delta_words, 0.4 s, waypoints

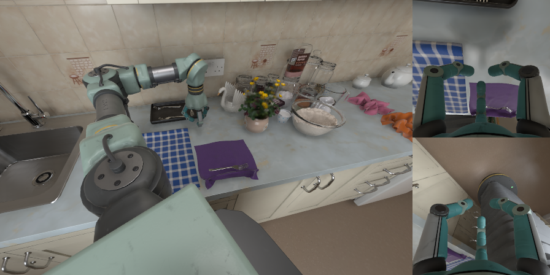R 370 392 -32, 0 100 0, -82 0 -57, 37, tips 0 -26 147, 23 13 146, -24 14 147. L -40 439 538, 0 100 0, 69 0 72, 29, tips 0 22 132, 19 -12 133, -19 -11 133. Base. Head 55 45. Camera 1412, 0 71 71, 100 0 0

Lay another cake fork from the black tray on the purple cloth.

R close 1t500500500i501501500m500500500 L left 45 down 9 away 134 cw 30 close 1t500500500i500500500m500500500 B500500500 E499500
